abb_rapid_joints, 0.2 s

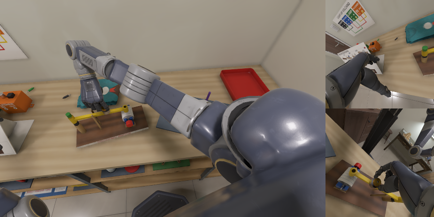R joints -12 83 -43 4 64 -116 -144, 554 -51 172, 2 0 -100, -95 30 -2, 2, tips 0 34 124, 29 58 125, 6 44 70, -10 40 63, -22 40 56. L joints 11 47 -1 94 7 -104 -6, 572 265 259, 0 0 -100, -100 0 0, 96, tips 15 12 123, 21 -106 124, 4 -106 125, -13 -107 122, -28 -104 102. Torso joints 622. Base. Camera 96 -42 675, 49 -34 -80, -57 -82 0
T_ROB_R: MoveAbsJ [-11.8,82.8,-42.9,4.2,63.5,-115.5,-143.8], vmax, fine, tool0;
T_ROB_R: g_MoveTo 1.8;
T_ROB_R: Set_thumb [0.2,34.2,124.4];
T_ROB_R: Set_index [29.3,57.9,124.9];
T_ROB_R: Set_middle [6.4,44.3,70.3];
T_ROB_R: Set_ring [-9.5,40.3,62.9];
T_ROB_R: Set_little [-21.6,40.1,56.3];
T_ROB_L: MoveAbsJ [11.2,47.0,-1.0,93.5,7.1,-103.8,-6.4], vmax, fine, tool0;
T_ROB_L: g_MoveTo 96.0;
T_ROB_L: Set_thumb [15.0,12.0,123.1];
T_ROB_L: Set_index [21.1,-105.7,124.2];
T_ROB_L: Set_middle [4.0,-106.2,125.3];
T_ROB_L: Set_ring [-12.6,-106.9,121.5];
T_ROB_L: Set_little [-28.2,-104.4,102.2];
Set_torso [622.4];
Set_base [0.0,0.0,0.0];

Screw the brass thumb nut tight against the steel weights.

T_ROB_R: MoveAbsJ [-11.9,82.8,-42.9,4.2,63.5,-115.5,-143.8], vmax, fine, tool0;
T_ROB_R: g_MoveTo 0.1;
T_ROB_R: Set_thumb [8.2,38.7,124.4];
T_ROB_R: Set_index [24.9,50.5,123.1];
T_ROB_R: Set_middle [6.4,44.3,69.9];
T_ROB_R: Set_ring [-9.5,40.2,63.0];
T_ROB_R: Set_little [-21.3,40.2,55.9];
